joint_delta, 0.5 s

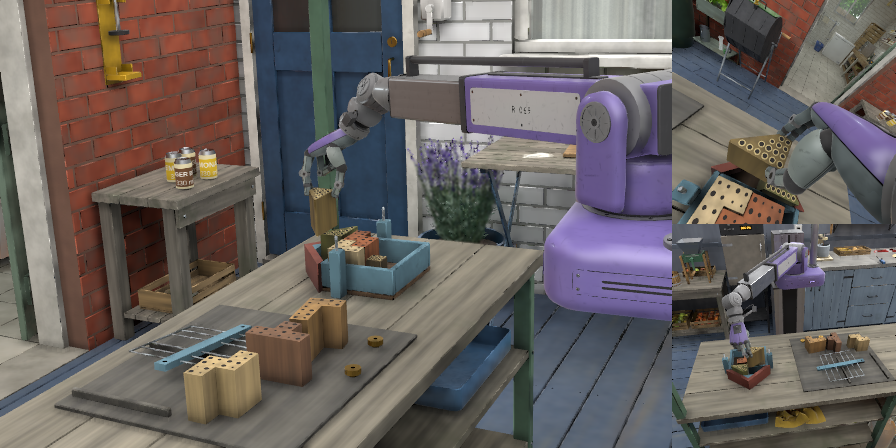R joints 35 86 215 30 -61 -36, 729 -359 190, 1 19 -98, 100 -8 -1, 44, tips 15 16 122, 24 75 123, 7 75 122, -8 29 64, -17 31 57. Torso joints 710. Base. Camera -125 1373 674, 41 -87 -28, -91 -42 -5

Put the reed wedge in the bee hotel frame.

R512491501518492468485t503528492i497483497m499488497r500500499l501500501 B500500500
